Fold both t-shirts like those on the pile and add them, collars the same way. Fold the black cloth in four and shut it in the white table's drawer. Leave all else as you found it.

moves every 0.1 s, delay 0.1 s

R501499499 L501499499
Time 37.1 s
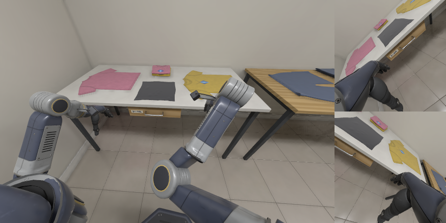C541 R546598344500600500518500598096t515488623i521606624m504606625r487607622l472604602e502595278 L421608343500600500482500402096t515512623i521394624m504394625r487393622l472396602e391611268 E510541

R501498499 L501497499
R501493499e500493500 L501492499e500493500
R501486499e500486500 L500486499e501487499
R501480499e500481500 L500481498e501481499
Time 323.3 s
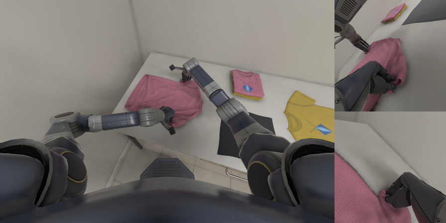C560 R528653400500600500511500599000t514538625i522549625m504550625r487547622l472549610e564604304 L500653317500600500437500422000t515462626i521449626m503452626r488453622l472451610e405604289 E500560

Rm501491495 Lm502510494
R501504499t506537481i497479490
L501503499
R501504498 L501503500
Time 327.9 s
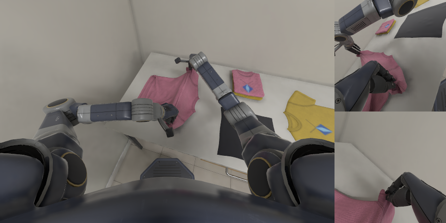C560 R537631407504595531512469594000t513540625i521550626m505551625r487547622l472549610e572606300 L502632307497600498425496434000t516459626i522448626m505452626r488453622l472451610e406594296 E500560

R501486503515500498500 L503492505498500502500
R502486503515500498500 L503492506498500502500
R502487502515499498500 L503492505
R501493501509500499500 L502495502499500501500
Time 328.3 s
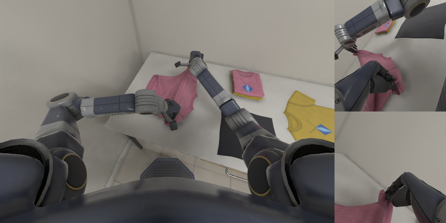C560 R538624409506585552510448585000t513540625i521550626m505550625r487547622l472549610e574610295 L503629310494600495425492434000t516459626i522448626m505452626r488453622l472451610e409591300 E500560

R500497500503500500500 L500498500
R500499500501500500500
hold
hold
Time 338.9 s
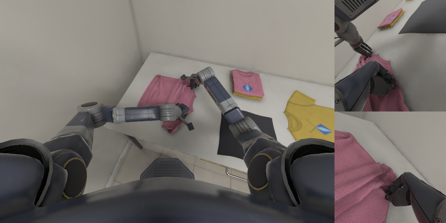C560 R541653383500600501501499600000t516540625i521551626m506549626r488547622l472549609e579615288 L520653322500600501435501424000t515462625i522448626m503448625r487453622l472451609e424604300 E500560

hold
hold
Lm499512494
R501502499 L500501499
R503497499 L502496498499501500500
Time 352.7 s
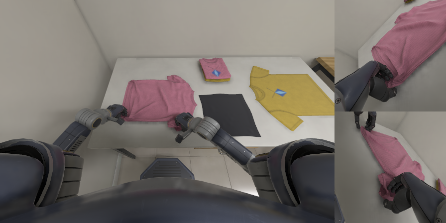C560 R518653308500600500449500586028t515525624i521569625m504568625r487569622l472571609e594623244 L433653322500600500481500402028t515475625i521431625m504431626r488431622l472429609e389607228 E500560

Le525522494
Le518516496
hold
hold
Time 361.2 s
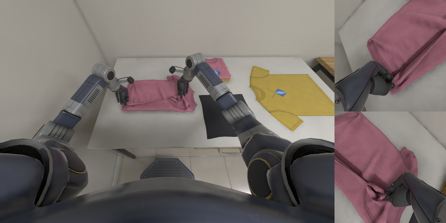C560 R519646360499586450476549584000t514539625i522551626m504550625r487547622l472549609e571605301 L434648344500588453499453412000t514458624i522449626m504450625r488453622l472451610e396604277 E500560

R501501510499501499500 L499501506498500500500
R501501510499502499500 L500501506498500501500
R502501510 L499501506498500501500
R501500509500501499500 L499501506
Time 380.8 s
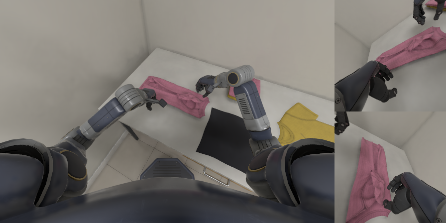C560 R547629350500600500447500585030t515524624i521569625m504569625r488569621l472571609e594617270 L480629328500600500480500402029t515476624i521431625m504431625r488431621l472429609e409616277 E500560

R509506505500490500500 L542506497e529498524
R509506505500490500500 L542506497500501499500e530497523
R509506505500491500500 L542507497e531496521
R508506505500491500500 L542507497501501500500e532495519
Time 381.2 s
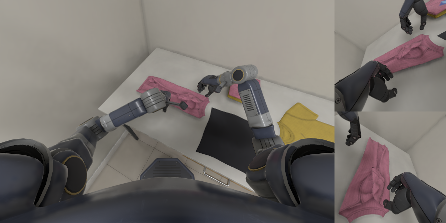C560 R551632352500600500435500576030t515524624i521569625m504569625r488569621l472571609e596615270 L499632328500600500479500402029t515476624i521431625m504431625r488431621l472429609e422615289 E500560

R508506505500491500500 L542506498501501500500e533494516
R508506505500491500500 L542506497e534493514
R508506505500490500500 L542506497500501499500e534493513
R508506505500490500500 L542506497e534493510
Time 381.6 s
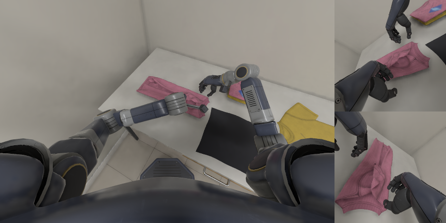C560 R555635355500600500425500566030t515524624i521569625m504569625r488569621l472571609e597613272 L518635327499600500478500402029t515476624i521431625m504431625r488431621l472429609e437613296 E500560

R508506505500491500500 L541506498e535491508
R508507504501492500500 L540507497
R505511502501495500500 L530511498
R501514500500498500500 L521514499
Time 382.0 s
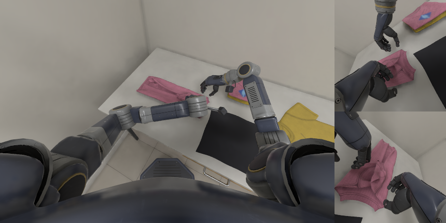C560 R559638358500600500417500556030t515524624i521569625m504569625r488569621l472571609e598611274 L536639326500600500477500403029t515476624i521431625m504431625r488431621l472429609e452609300 E500560

R498516499 L516515500
R498515499 L514515500
R499513499 L508514500500501500500
R500511499 L502511499
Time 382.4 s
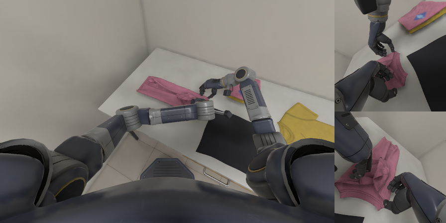C560 R559646358500600500416500555030t515524624i521569625m504569625r488569621l472571609e596614273 L543646327499600500477500403029t515476624i521431625m504431625r488431621l472429609e459609299 E500560

R499510499 L499510499
R498509499 L499510499
R499509499 L498510499
R500509499 L499509499
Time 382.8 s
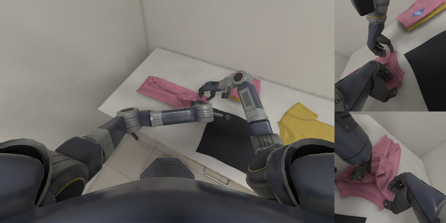C560 R559651358500600500416500555030t515524624i521569625m504569625r488569621l472571609e594615272 L543651327499600500477500403029t515476624i521431625m504431625r488431621l472429609e459611297 E500560

R499505499
R499501499 L499501499
Rt500501500m500501500r500498500l500497500
Rt500505499i500498500m500499500r500496500l500495500
Rt501509498i500496499
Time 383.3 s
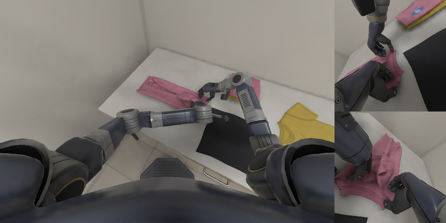C560 R559652358500600500416500555030t515525624i521569625m504569625r488569621l472571609e594616272 L543652327500600500477500403029t515476624i521431625m504431625r488431621l472429609e459611297 E500560

Rt501510498i500495499m500498500r500497500
R498499499t500496501i500501500m500501500r500504500l500504500 L498500499e498498503
R497499499i500503501m500501501r500504500 L497500499
hold
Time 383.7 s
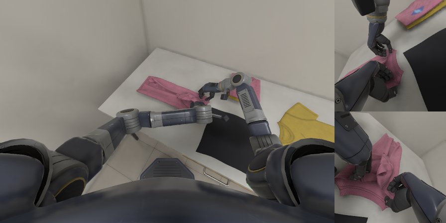C560 R559652358500600500417500555020t516532623i521566624m504568625r488566621l472567609e594616272 L543653327500600500477500403029t515476624i521431625m504431625r488431621l472429609e458611297 E500560

hold
hold
R499500499
R499501499 L499501499
R499502499 L499503499
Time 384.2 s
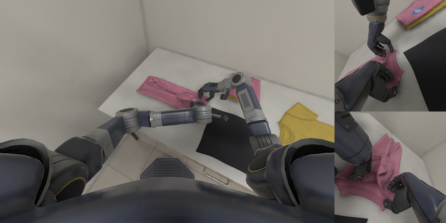C560 R558652358500600500416500555029t515525624i521569625m504569626r488569621l472571609e594616272 L543652327500600500477500403029t515476624i521431625m504431625r488431621l472429609e458611298 E500560

R499503499 L499504499
R499503499
R500503499 L499503499
Lm500499500
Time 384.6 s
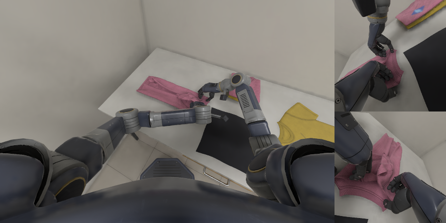C560 R558653358500600501417499555028t515525624i521568625m504568625r488569621l472571609e594616272 L543653327500600501477501403029t515476624i521431625m504432625r488431621l472429609e458611298 E500560

hold
R499503499m501501500
Ri500502500m501502500
hold
Ri500502501m500502501 Li501499501m499498501
Ri500502501
Rt500505500i500498501m500497501r500495500l500495500 L499503499t500495500i500504500m500503501r500505500l500505500
Ri500496500 L499503500i500506500m500504500
R499503500i500495500m500496500r500495500l500495500 L500503501t500495500i500506500m500505500r500505500l500505500
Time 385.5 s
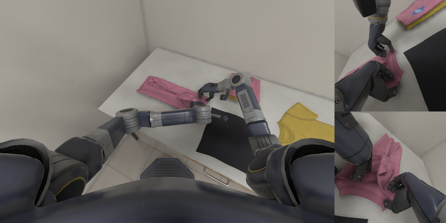C560 R558653358499600501417499555025t515527624i521567625m504567625r488567622l472569609e594616272 L543653328500600501477501403025t515473624i521433626m504433625r488433622l472431609e458611298 E500560

Rt500504500i500495500m500495500r500495500l500495500 L500503501t500495500i500506500m500505500r500505500l500505500
R500502499t500504500i500495500r500495500l500495500 L500503501i500506500m500504501r500505500l500505500
R500503499t500504500i500495500m500496500r500495500l500495500 Lt500495500i500506500m500504500r500505500l500504500
R499503499t500505500i500494500m500496500r500495500l500495500 L499503500t500495500i500507500m500505500r500505500l500504500
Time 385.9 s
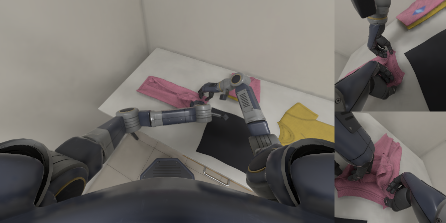C560 R558653359499600501416499555016t515531624i521562626m504562625r488560622l472562609e594616272 L543653329500600501477501403014t515468625i521440626m504439625r488440622l472438609e459611298 E500560

Rt500505500i500494500m500496501r500495500l500495500 L499503501t500495500i500507499m500505500r500505500l500504500
Rt500505500i500493500m500496501r500495500l501495500 L500503501t500495500i500508499m500505500r500505500l500504500
R500503499t500506500i500493499m500495500r500495500l501495500 L500503500t500494500i500507499m500505500r500505500l500504500
R500503499t500506500i500492499m500494500r500495500l500495500 L499503500t500493499i500506499m500505500r500505500l500504500
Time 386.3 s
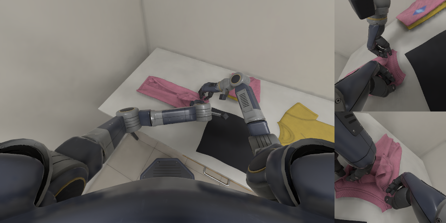C560 R558653359499600501416499555007t515536625i521557626m504558626r488554622l472556609e594616272 L544653330500600501477501403003t515464625i521446626m504444625r487446622l472442609e459610298 E500560

Rt500506500i500492499m500494500r500495500l500495500 Lt500492499i500506498m500505500r500505500l500505500
Rt500507499i500494499m500495500r500495500l500495500 Lt500495499m500506500r500505500l501505500
Rt500507499i499498499m500494499 Lt501490497i499504499m500502499l501505500
Rt500511497i499493498m500497499 L499504498t503476491i498511496m501505497
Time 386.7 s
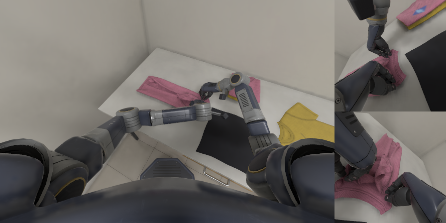C560 R557653359499600501416499555000t515537626i522552626m504553626r488548622l472550609e594616273 L544653330500600500477500403000t514464626i522449626m504448626r487452622l472448609e459610298 E500560

Rt502525490i498486494m500493496 Lt504464483i498518492m501508495
Rt504537482i498479490m501490494 Lt506460480i498520490m501510495
Rt505540479i497476489m501488494
Ri498476489 Li499521490
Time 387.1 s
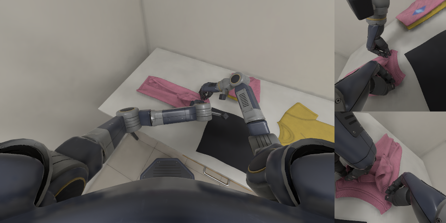C560 R557653359500600501416499555000t515539626i521553626m505553626r488547622l472549609e594616273 L544653330500600500477500403000t513461625i520449626m504449625r487453622l473451609e459610298 E500560

hold
hold
hold
R498497499499500499500 L497497500499500499500
R496491500498500497500 L495491502498500497500
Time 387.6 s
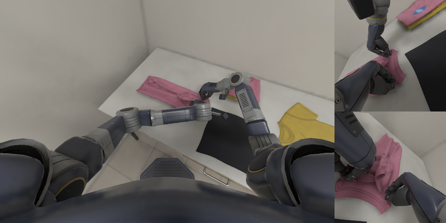C560 R557653359500600501417500555000t515539626i522552626m505553626r488547622l472549609e594616273 L544653330500600500477500403000t513460625i522449626m504448625r487453622l473451609e459610298 E500560

R495486502498500497500 L494487503498500496500
R495484502499500497500 L494485501499500497500
R495484501499500497500 L494485501499500497500
R495485501498500497500 L494485502498500497500
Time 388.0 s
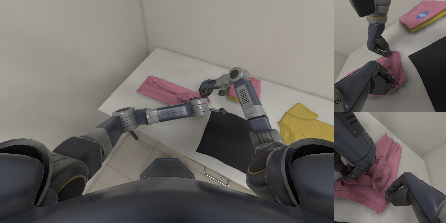C560 R556646359505600498417505555000t515539626i522552626m505554626r488547622l472549609e595612277 L541646331505600497477499403000t513459625i522449626m504448625r487453622l473451609e455610298 E500560

R495485502498500498500 L495485502498500497500
R495485502499501498500 L494485502498500497500
R489483504499501497500 L489482505498500497500
R484480507498500497500 L484480507498500496500e484497504
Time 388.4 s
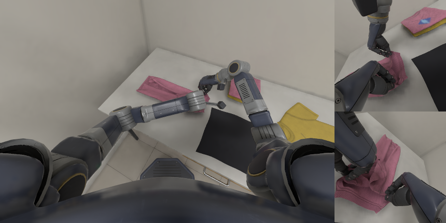C560 R553640361509600495417510555000t515539626i522552626m505554626r488547622l472549609e595608282 L538640332510599494476496403000t513459625i522449626m504448625r487453622l473451609e451610299 E500560

R481479508498500497500 L481479508498499496500e482497503
R481479508498500496500 L481480508498500496500e484498502
R482479508499500496500 L482480508498500496500e485498502
R482479508499500497500 L481479509498500496500
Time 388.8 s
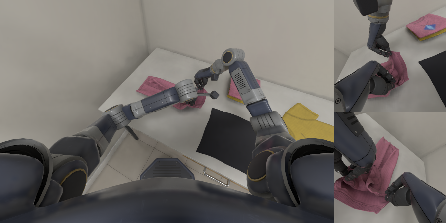C560 R545631365514599492418516555000t515539626i522552626m505554626r488547622l472549609e593601291 L531631336516598491477495403000t513459625i522449626m504448625r487453622l473451609e444609300 E500560

R481479508498500497500 L481479509498500496500
R481479508498500497500 L482480508498500496500
R482479508499500497500 L482480508498500496500
R483481507499500497500e489480518 L483481507498500497500
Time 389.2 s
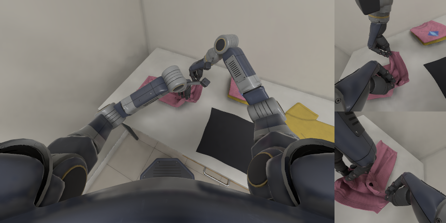C560 R539623368518598490419520555000t515539626i522552626m505554626r488547622l472549609e589595298 L524623340522597488476494403000t513458625i522449626m504448625r487453622l473451609e440608300 E500560

R489488504e493485512 L489487504498500498500
hold
R500499499
hold
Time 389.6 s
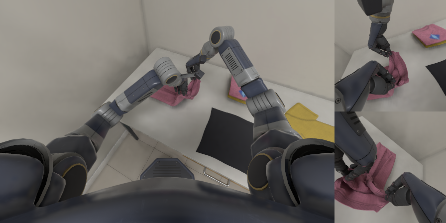C560 R535619370520597489419523554000t515539626i522552626m505554626r488547622l472549609e587590303 L521619341524596486476492403000t513458625i522449626m504448625r487453622l473451609e437607301 E500560

hold
hold
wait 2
R500502498 L499502499
R500508498e499508501 L499508499e498508500
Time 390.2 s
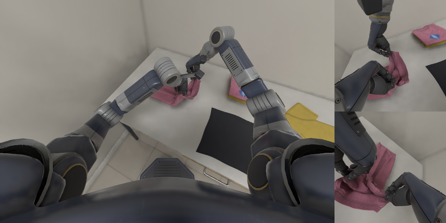C560 R535619370520597489419522554000t515539626i522552626m505554626r488547622l472549609e587590303 L521619341524596486476492403000t513458625i522449626m504448625r487453622l473451609e437607301 E500560

R499515499e498515502 L499515499e499515501
R499517499e498518502 L500517499e500519501
R499512499e499513502 L500513499e500515501
R500505499e499506502
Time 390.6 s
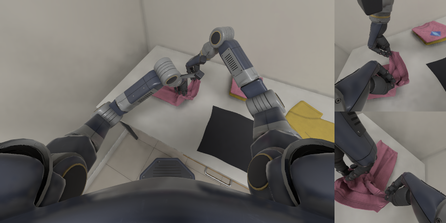C560 R535619370520597489419523554000t515539626i522552626m505554626r488547622l472549609e586589303 L521619341524596486476492403000t513458625i522449626m504448625r487453622l473451609e437606301 E500560

L499500498
hold
hold
hold
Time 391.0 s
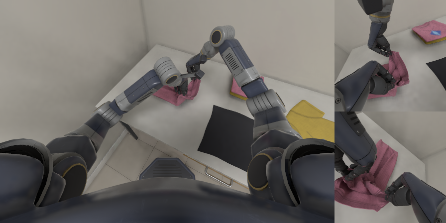C560 R535618370520597489419522554000t515539626i522552626m505554626r488547622l472549609e587590303 L521619341524596486476492403000t513458625i522449626m504448625r487453622l473451609e437607301 E500560

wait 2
B500501500
B504507500
B510517500
L497500501 B516530500
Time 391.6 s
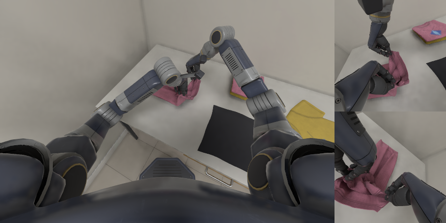C560 R535618370519597489419522554000t515539626i522552626m505554626r488547622l472549609e586590304 L520619341524596487476492403000t513458625i522449626m504448625r487453622l473451609e436607302 E500560

L495501502500500499500 B521540500
B526548501
L498499499 B528552501
B528553500
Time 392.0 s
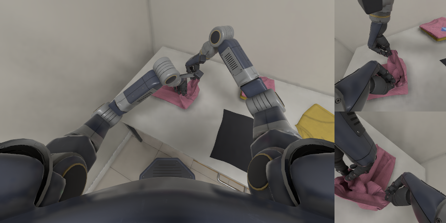C560 R535619370520597489419522554000t515539626i522552626m505554626r488547622l472549609e586590304 L520619342524596487476493403000t513458625i522449626m504448625r487453622l473451609e436607301 E500560

B527550500
B524544500
B519536500
B513525501
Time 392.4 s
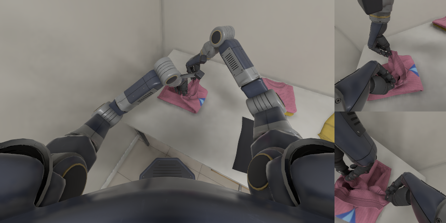C560 R536619369520597489419523554000t515539626i522552626m505554626r488547622l472549609e588590302 L521619341525596486476493403000t513458625i522449626m504448625r487453622l473451609e438607300 E500560

B507513501
hold
hold
hold
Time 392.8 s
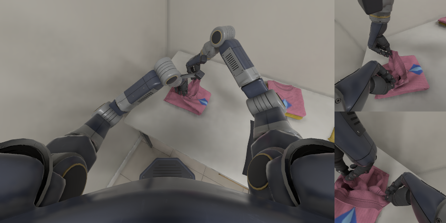C560 R536618369520597489419523554000t515539626i522552626m505554626r488547622l472549609e588590302 L521619341525596486476493403000t513458625i522449626m504448625r487453622l473451609e438607300 E500560

hold
hold
hold
hold
